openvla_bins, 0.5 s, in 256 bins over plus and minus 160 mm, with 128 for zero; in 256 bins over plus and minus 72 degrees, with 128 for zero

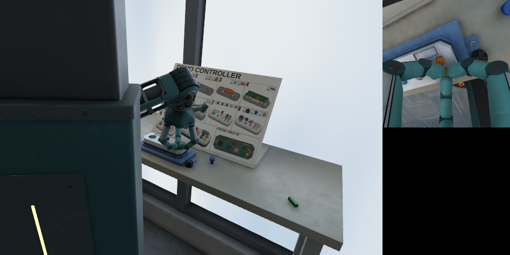R -42 63 710, -6 87 49, 8 49 -87, 6, tips 0 -11 136, 9 5 136, -11 6 136. Base. Camera 376, 6 -92 -38

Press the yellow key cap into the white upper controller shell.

130 114 122 127 129 129 22 128 119 132 140 134 135 117 135 135 128 128 128
